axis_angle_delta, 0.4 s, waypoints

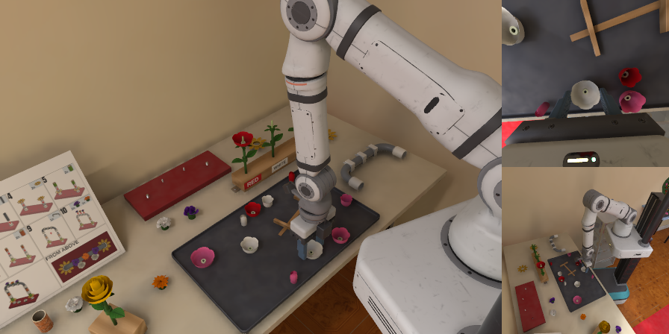R 364 169 750, 1 0 -100, 34 -94 0, 54. Base. Camera -202 500 1553, 73 -24 -63, -36 -93 -6

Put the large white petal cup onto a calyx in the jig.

position: 0.1 0.0 0.8; gripper: 5.3
base: 0.0 0.0 0.0
